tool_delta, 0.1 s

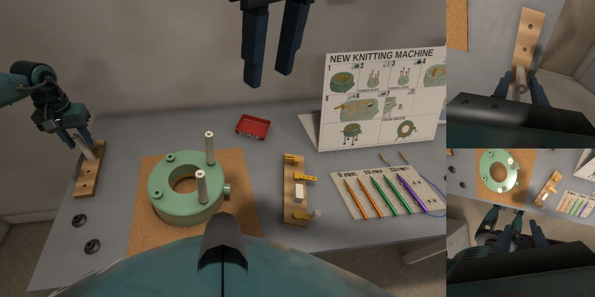R 53 127 233, 2 100 -2, 83 -1 56, 38. L -412 461 424, -1 100 -2, -98 -1 -18, 38. Base. Head 0 49. Camera 550, 0 75 66, 100 0 0

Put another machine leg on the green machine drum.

L501500500500500500475 B500500500
